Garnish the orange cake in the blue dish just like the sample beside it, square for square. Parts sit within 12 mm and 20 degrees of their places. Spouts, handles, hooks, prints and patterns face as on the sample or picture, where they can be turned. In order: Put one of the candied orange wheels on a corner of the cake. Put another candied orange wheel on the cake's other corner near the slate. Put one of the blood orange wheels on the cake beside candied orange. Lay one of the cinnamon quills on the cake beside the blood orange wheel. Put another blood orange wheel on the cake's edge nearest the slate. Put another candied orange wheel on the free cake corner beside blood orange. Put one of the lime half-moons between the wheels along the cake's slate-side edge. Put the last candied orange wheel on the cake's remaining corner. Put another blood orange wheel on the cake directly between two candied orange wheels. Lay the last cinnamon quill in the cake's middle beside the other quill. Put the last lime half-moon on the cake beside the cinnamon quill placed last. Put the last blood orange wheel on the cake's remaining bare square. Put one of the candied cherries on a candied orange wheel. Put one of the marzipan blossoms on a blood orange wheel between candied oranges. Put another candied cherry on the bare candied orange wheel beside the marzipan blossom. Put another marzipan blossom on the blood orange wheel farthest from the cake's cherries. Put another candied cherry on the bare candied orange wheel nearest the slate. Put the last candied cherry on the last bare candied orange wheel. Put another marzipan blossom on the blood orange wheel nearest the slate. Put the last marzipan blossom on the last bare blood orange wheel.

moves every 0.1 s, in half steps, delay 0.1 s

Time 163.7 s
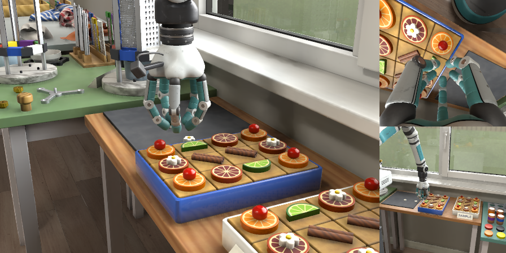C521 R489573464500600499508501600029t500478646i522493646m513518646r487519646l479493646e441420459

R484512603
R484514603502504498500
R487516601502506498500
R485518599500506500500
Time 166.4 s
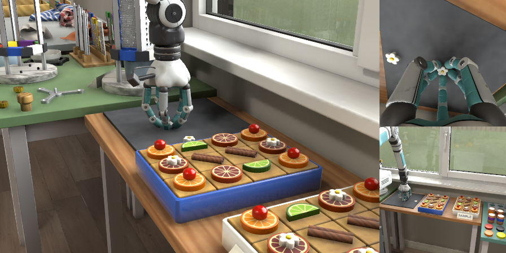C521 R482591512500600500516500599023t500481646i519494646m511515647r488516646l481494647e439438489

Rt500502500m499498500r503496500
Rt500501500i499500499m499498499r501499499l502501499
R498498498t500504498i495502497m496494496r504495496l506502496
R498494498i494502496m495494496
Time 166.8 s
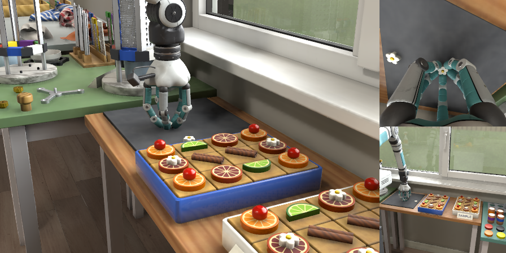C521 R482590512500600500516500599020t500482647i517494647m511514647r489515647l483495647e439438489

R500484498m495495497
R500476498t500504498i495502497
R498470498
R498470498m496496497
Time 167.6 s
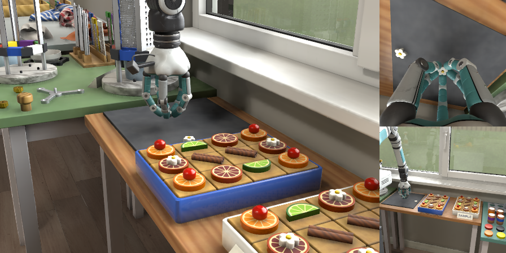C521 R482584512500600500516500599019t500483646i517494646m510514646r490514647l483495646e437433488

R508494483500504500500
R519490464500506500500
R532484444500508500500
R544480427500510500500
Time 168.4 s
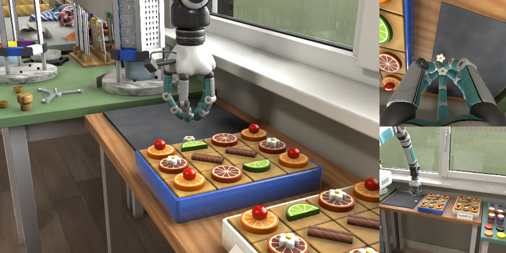C521 R497578489500600500529500596019t500483646i517494646m510514646r490514647l483495646e442430474

R546482423500512500500
R541486431500510500500
R534492438498508500500
R531498448498508500500
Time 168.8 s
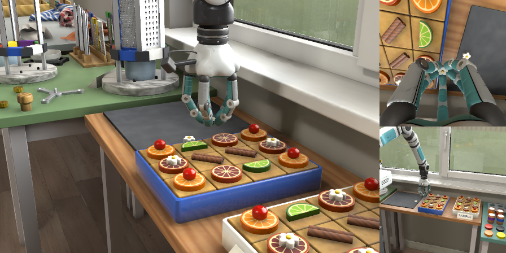C521 R507575473500600501537499593019t500483646i517494646m510514646r490514647l483495646e445431463

R523508463500506500500
R514516474500504498500
R506516487
R501514496t500503498i497501499m497497498r502496498l504501498
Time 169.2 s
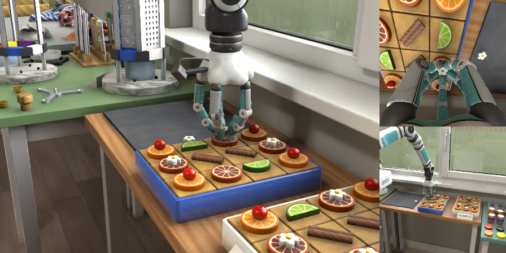C521 R511577465500600500541500591019t500483646i517494646m510514646r490514647l483495646e447434458

Rt500501499i499500499m499499499r501499499l501500499
Rt500499500i501500500m500501500r500501500l499500500
hold
Rt500499500i501500500m501501500r499501500l499500500
Rt500499500
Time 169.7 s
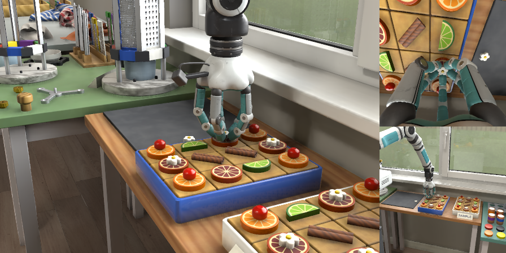C521 R512578465500600500541500591021t500481646i518494646m511515647r489515647l482494647e448436458

R498500500t500497500i503499500m502502500r498502500l497499500
Rt500495500i505498500m503504500r497504500l496498500
R498498500
Rl497499500
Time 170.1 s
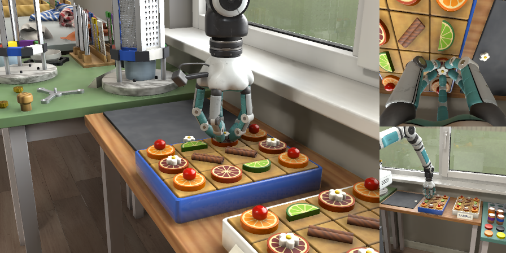C521 R512579465500600500541500591028t500478646i521493646m513517647r487518647l479493646e448436458

hold
Rm500501500
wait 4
R498498500
hold
hold
R498482502
R493470505
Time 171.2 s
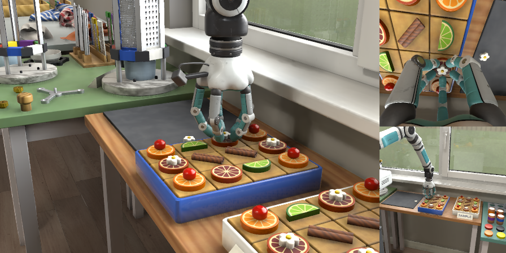C521 R511578465500600500541500591032t500476646i523492646m514520647r486519647l477492646e448436458

R478476527500504500500
R459494553500508500500
R451514568500510500500
R446530570500510500500
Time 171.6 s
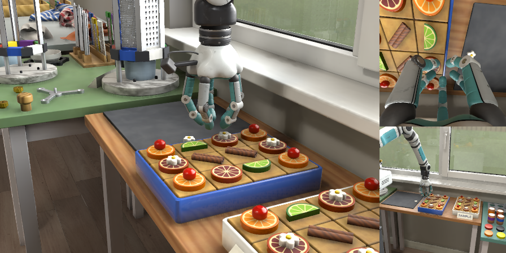C521 R506575473501600500544500590032t500476646i523492646m514520647r486519647l477492646e445431462

R451532564500510500500
R459528553500508500500
R469520538502506500500
R479512523502504500500
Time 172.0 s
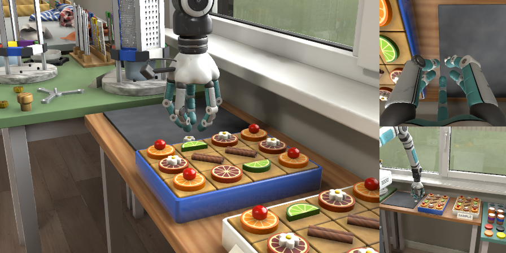C521 R496582487500600500550500586032t500476646i523492646m514520647r486519647l477492646e444432471

R491504509
hold
hold
R500510500
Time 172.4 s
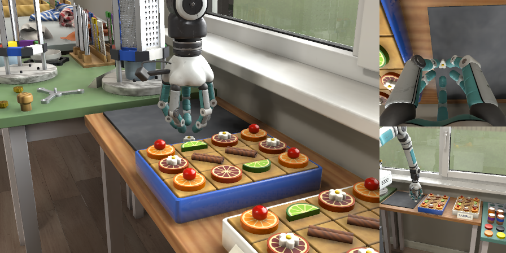C521 R494583489500600500552500586032t500476646i523492646m514520647r486519647l477492646e444433473

R500522500500498500500
R498526500
R498524498t500501500i499500500m499498500r501498500l501501500
R498518498t500505500i496501500m497496500r503496500l505502500
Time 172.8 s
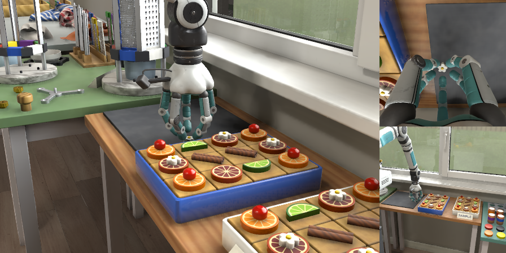C521 R494588489500600500551500586032t500476646i523492646m514520647r486519647l477492646e445436474

R500512498500500500500t500508500i493503500m497496500r503496500l508503500
Rt500505500i491503500m497496500r504495500l505501500
Rt500505500i496502500m497496500r504495500l505501500
Rt500499500i496501500m497495500l502500500
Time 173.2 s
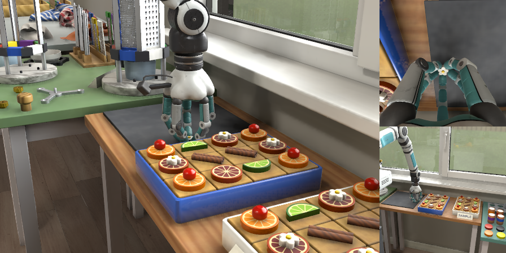C521 R494590489500600500551500586022t500482647i517494647m512516647r489515647l482494647e446439474

Rt500503498i496501497m497496497r503496496l506502497
R496498499t500505497i494502496m496495496r504495495l507503496
R498494500r503496496
R500484498i495502497l506502497
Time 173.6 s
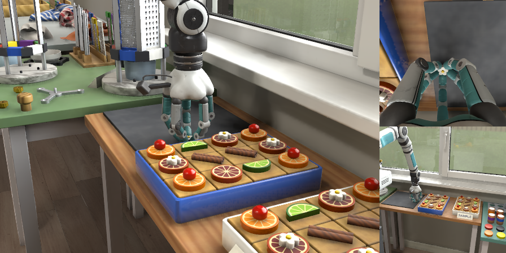C521 R494590489500600500551500586019t500483646i516494646m511514647r490514646l484495647e446439474

R498478498t500504498
R498470498r503495497
R500468500
R498478498
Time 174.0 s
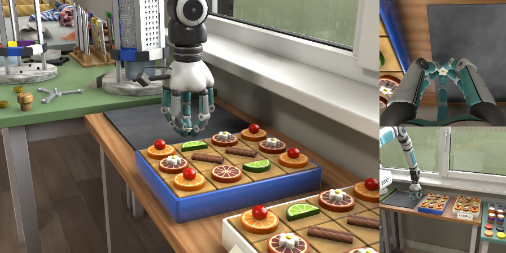C521 R494585489500600500551500586019t500483646i516494646m511514646r489515646l484495646e444435474

R498492498
hold
hold
R501484490
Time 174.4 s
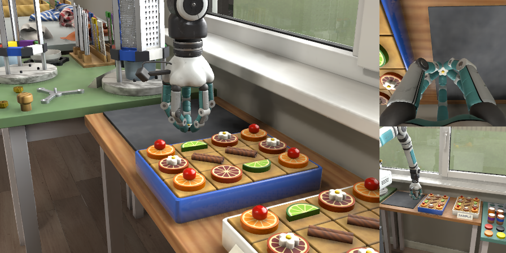C521 R494584489500600500551500586019t500483646i517494646m511514646r489514646l484495646e444433474

R505470476
R511466451500498500500
R516470425500496500500
R522474408500494500500
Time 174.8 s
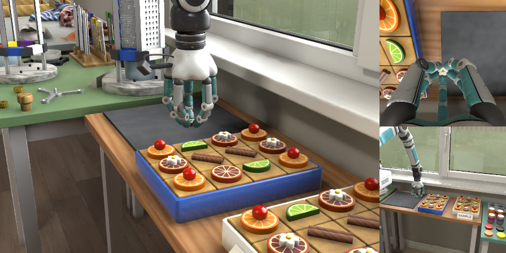C521 R496578481500600500550500587019t500483646i517494646m511514646r489514646l484495646e443430470

R523480400500494500500
R525484400500494500500
R525488400
R523492402500496500500
